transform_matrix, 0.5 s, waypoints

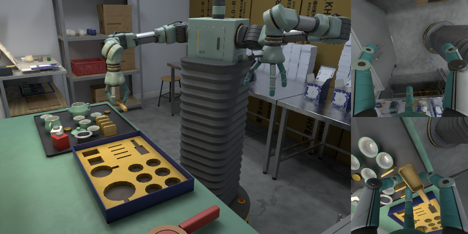R 546 -239 1033, 0 0 -100, -12 99 0, 35, tips 0 -24 145, 28 16 146, -19 9 146. L 376 404 1180, 0 0 -100, 0 -100 0, 142, tips 0 82 147, 71 -41 147, -71 -41 147. Base. Camera 1376 706 1456, -75 -54 -38, -59 81 0
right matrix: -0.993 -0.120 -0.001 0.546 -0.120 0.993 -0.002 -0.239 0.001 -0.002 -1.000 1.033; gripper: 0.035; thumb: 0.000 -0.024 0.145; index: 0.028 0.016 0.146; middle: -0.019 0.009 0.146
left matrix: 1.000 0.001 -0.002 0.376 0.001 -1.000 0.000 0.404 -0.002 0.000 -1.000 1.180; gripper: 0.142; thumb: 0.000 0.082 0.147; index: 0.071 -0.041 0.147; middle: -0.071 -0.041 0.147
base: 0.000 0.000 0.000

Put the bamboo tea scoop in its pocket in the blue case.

right matrix: -0.993 -0.119 -0.001 0.545 -0.119 0.993 -0.001 -0.240 0.001 -0.001 -1.000 1.033; gripper: 0.020; thumb: 0.000 -0.022 0.145; index: 0.020 0.012 0.144; middle: -0.013 0.009 0.144
left matrix: 1.000 0.001 -0.001 0.375 0.001 -1.000 0.001 0.403 -0.001 -0.001 -1.000 1.181
base: 0.028 0.009 0.013
